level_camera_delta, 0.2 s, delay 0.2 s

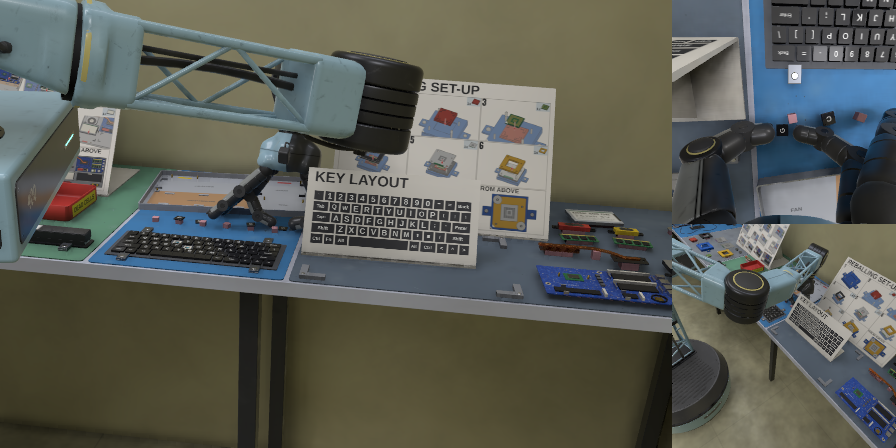R -72 496 1282, -7 97 -23, -99 -4 15, 22, tips 0 -24 158, 30 124 157, 0 22 160, -30 125 157. Camera 501, 2 35 94, 100 -6 0

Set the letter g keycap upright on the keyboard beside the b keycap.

R500503500500500500496t500503501i500501500m500496500r500500500
